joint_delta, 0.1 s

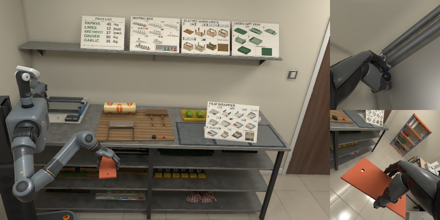R joints 3 63 3 139 50 -87 42, 485 -305 201, -1 0 -100, 100 -2 -1, 84, tips 17 -4 124, 28 97 125, 6 97 125, -17 97 122. L joints -42 44 73 71 47 -65 10, -55 872 97, -1 -1 -100, -14 -99 1, 37, tips 17 -20 123, 26 -74 125, 6 -74 125, -13 -40 67. Torso joints 674. Base. Camera 481 -1522 1131, 23 87 -43, 97 -22 6

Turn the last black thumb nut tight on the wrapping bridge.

R515501481489490501511485t502532501i505481502m495490499r493495500 L496503504504502494502500t501501500i500500500m500499499r500500499 B500500500
